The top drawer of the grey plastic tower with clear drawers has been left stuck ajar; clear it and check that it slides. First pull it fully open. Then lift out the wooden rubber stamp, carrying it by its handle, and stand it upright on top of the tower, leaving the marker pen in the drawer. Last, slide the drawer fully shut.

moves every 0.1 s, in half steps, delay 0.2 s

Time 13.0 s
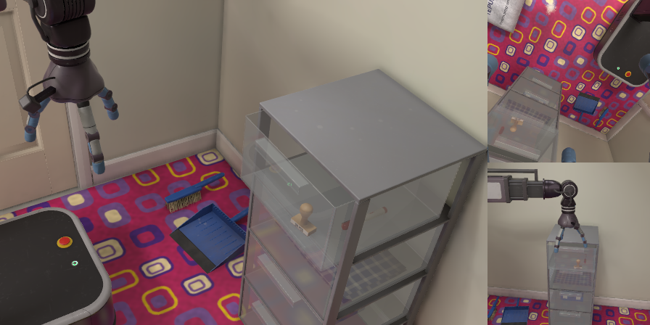C540 R443651444500600500449500586142t500418647i571541647m429541647e426589463

hold
R508500506500504500500t500506500i495497500m505497500
R521500513500510500500t500512500i490494500m510494500
R549500531500524500500t500511500i490494500m510494500
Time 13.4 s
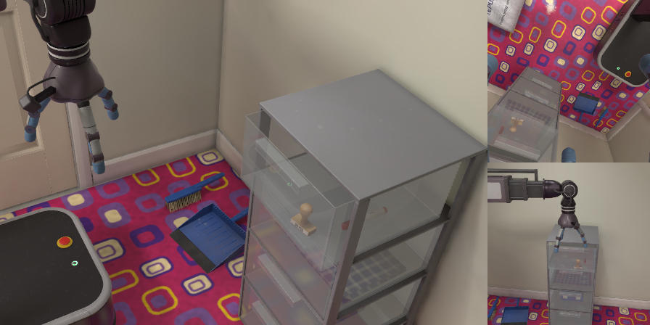C540 R443651444500600500449500586142t500418647i570541647m430541647e426589463

R581500550500538500500t500509499i491495499m509495499
R606500568500550500500t500506500i491495500m509495500
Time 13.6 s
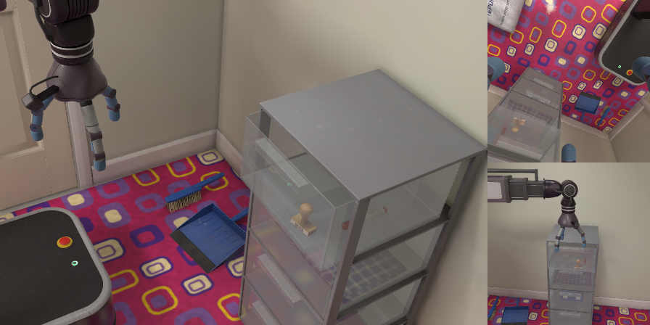C540 R446651446500600500454500589126t500429647i561535647m439535647e428589464

R618500575500556500500t500505500i490495500m510495500
R621500578500558500500t500506500i490494500m510494500
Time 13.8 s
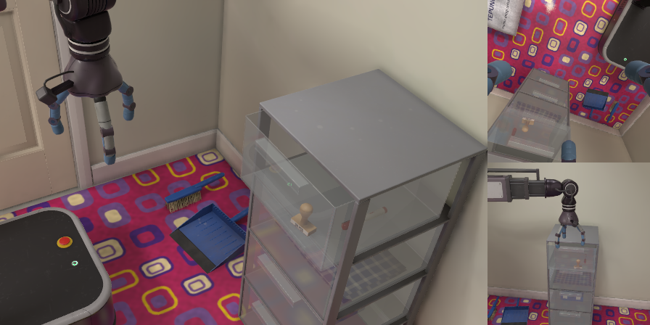C540 R451651450500600500462500593117t500433647i557533647m443533647e431589466

R620500577501558499500t500507500i490494500m510494500
R620500577501556499500t500508500i490494500m510494500
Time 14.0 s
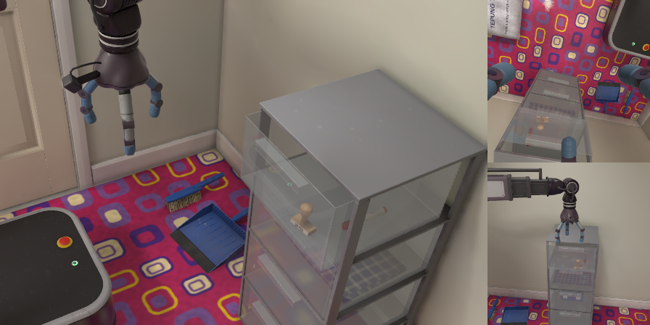C540 R464651458499600499482500598103t500437647i550529647m450529647e445589473

R618500578501556499500t500508500i490494500m510494500
R620500577501558499500t500508500i496498500m504498500
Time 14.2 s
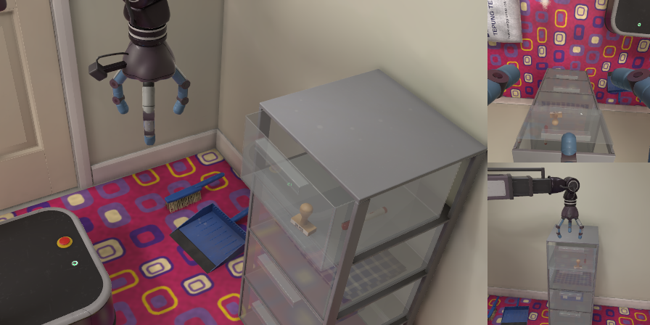C540 R472651463499600500495500600094t500440647i545526647m455526647e449589476

R618500578501558499500t500508500i496498500m504498500
R620500577500558500500t500508500
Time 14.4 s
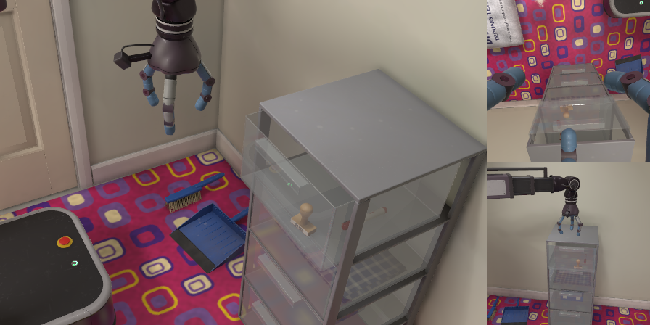C540 R484651471500600500515500599080t500447647i539523647m461523647e462589483

R620500577500558500500t500504500
R620500577500558500500t500505500
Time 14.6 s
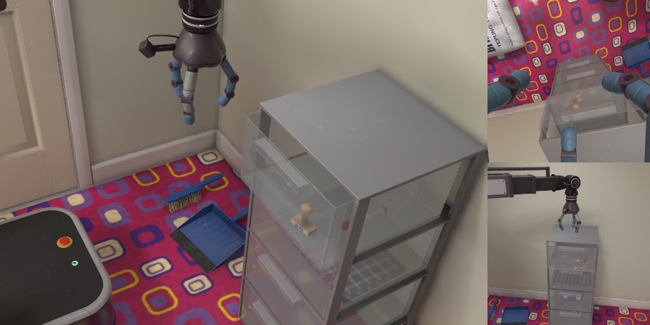C540 R494651478500600500532500595075t500452647i538522647m462522647e472589488

R620500577501558499500i496497499m504497499
R620500577501558499500t500507499i491495498m509495498
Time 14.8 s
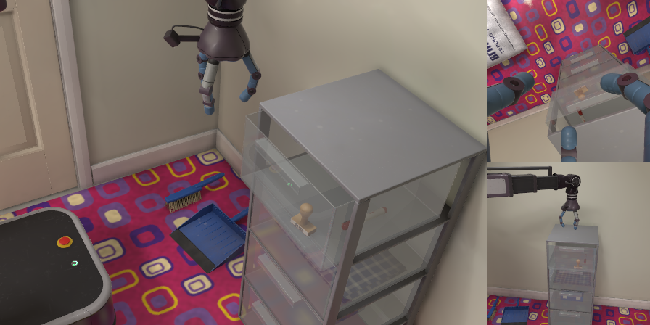C540 R504651484499600500547501588072t500454647i537522647m463522647e481589493

R620500577501558499500t500501500i501500500m499500500
R614500574501554499500
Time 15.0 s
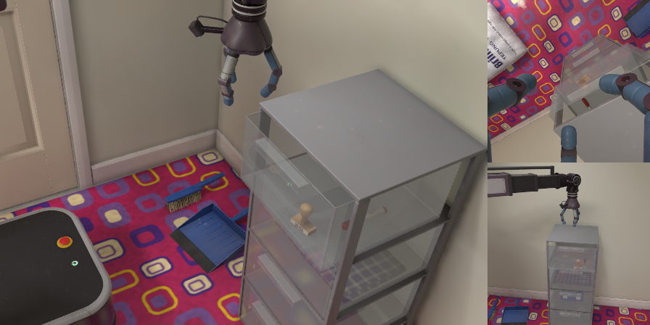C540 R514651491499600500562500579064t500458647i534519646m466519646e491589498

R603500568500550500500
R581500553500540500500
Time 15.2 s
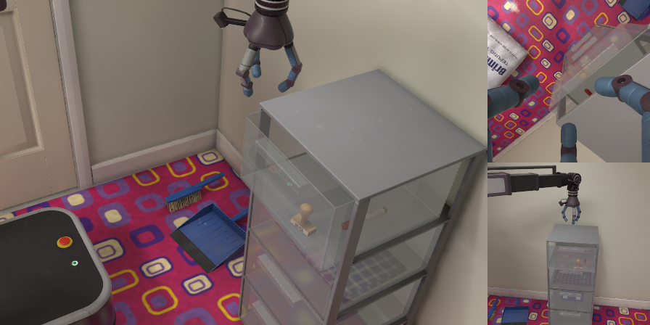C540 R524651497499600500574500568066t500458647i535520646m465520646e500589504

R558500538500528500500
R535500522500516497500
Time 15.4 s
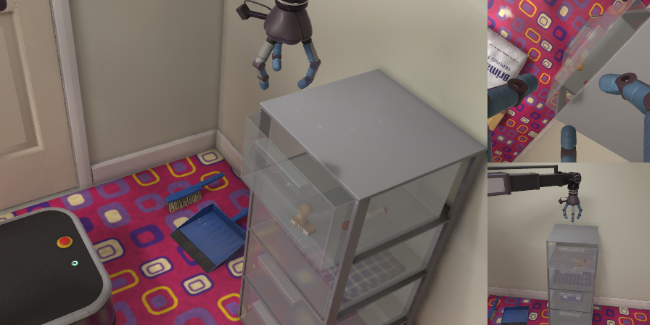C540 R530651501499600500580501559069t500457647i537521647m463521647e504589506

hold
hold
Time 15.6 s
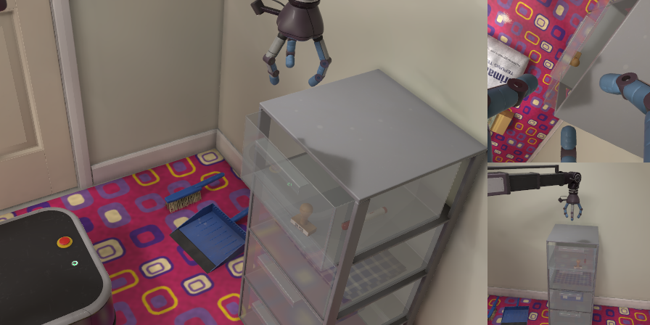C540 R535651504499600500585501553069t500457647i537521647m463521647e510589509

hold
hold
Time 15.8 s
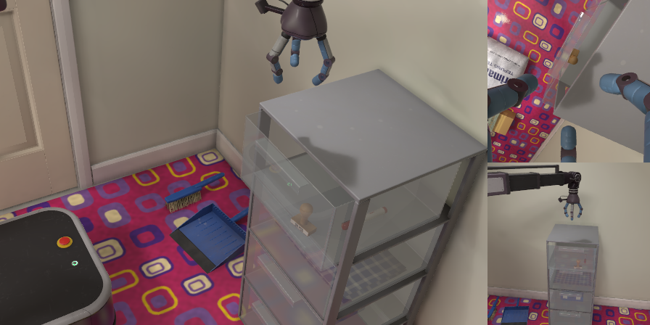C540 R536651505500600500586500551069t500457647i537521647m463521647e512589510

R500502500
R500510500e501510499
R500520500e501520499
R500534500e501534499
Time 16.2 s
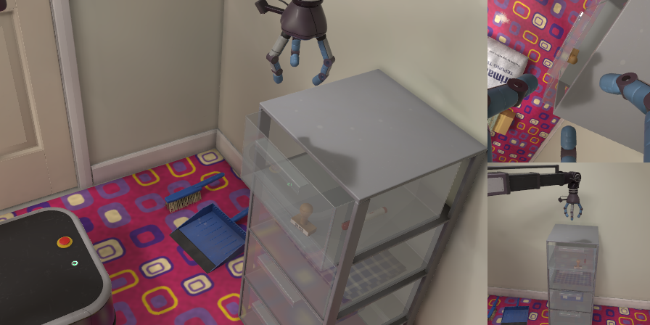C540 R536651505500600500586500551069t500457647i537521647m463521647e512589510

R500546500e501544499
R500558500e503552500
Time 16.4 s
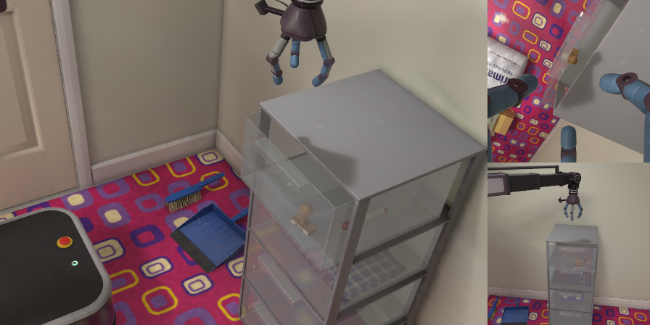C540 R536652505500600500586500551069t500457647i537521647m463521647e512590510

R500566500e503556500
R500570500e503558500
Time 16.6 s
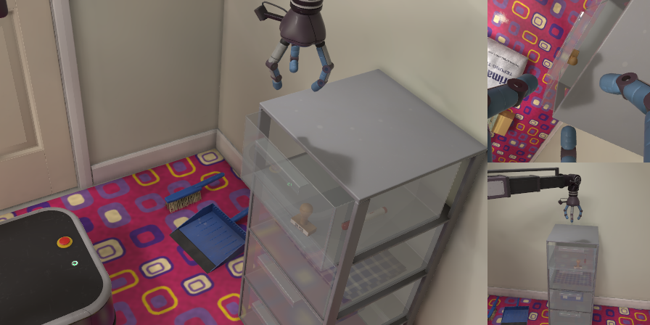C540 R536655505500600500586500551069t500457647i537521647m463521647e512594510

R500570500e503558500
R500572500e503558500
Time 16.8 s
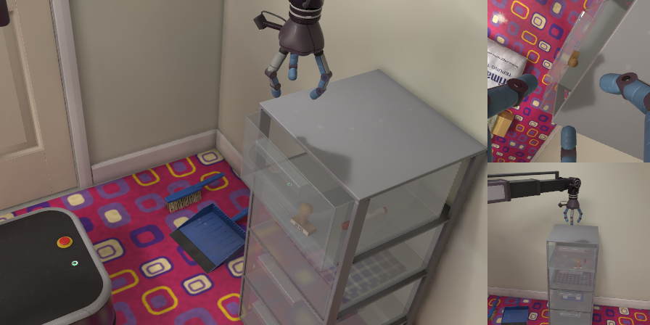C540 R536660505500600500586500551069t500457647i537521647m463521647e512599510

R500570500e503558500
R500570500e501558499
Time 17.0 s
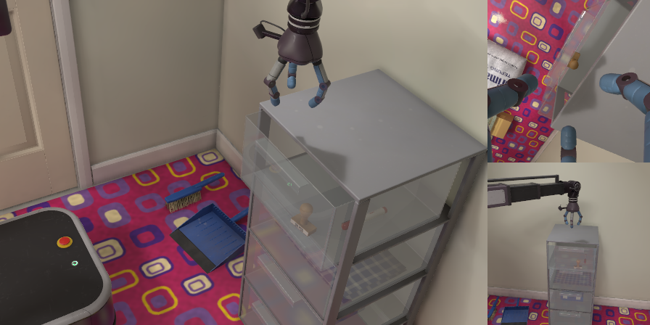C540 R536665505500600500586500551069t500457647i537521647m463521647e512604510

R500570500e501558499
R500570500e501558499
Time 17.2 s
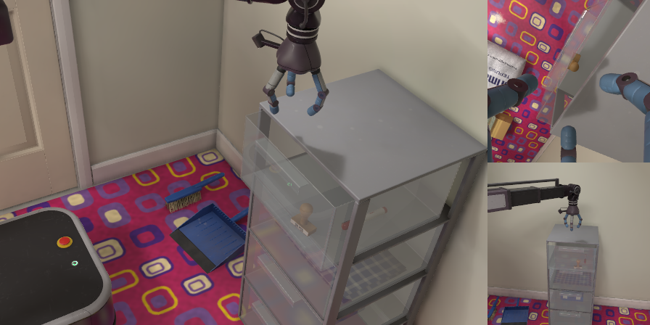C540 R536671505500600500586500551069t500457647i537521647m463521647e512611510

R500572500e503558500
R500572500e503558500
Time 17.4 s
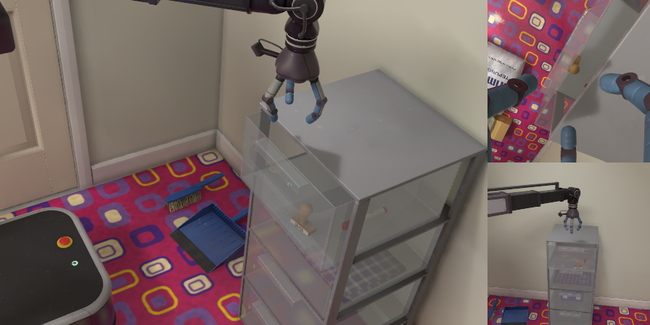C540 R536675505500600500586500551069t500457647i537521647m463521647e512614510

R500570500e503558500
R500570500e503558500
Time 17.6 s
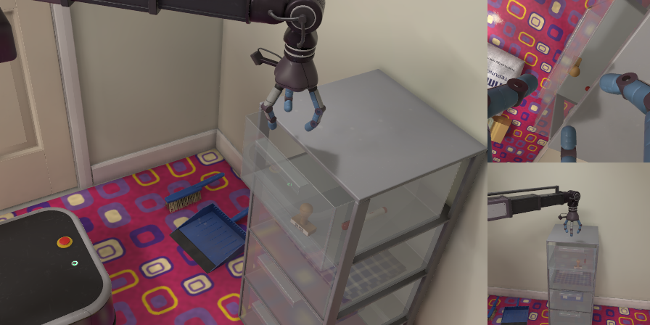C540 R536680505500600500586500551069t500457647i537521647m463521647e512619510

R500570500e503558500
R500570500e503558500
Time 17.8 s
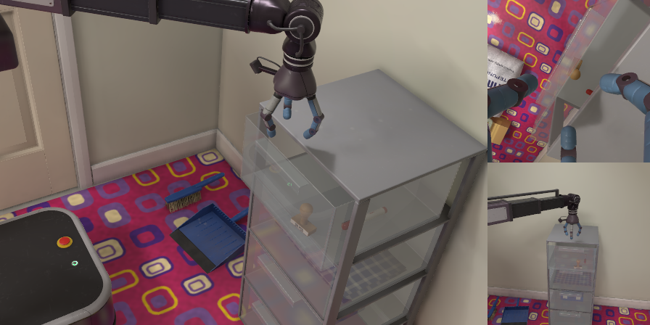C540 R536685505500600500586500551069t500457647i537521647m463521647e512624510

R500572500e503558500
R500572500e503558500
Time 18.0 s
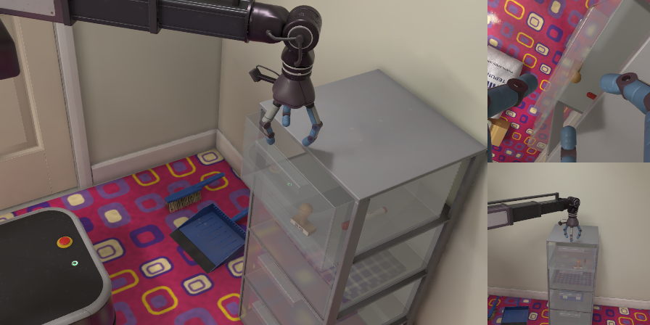C540 R536690505500600500586500551069t500457647i537521647m463521647e512629510

R500572500e503558500
R500570500e503558500
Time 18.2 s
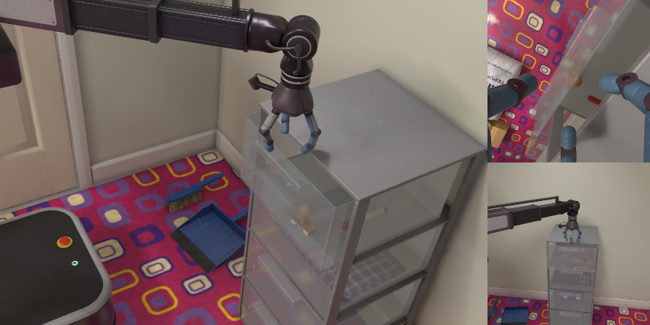C540 R536695505500600500586500551069t500457647i537521647m463521647e512634510

R500564500e503558500
R500554500e503554500
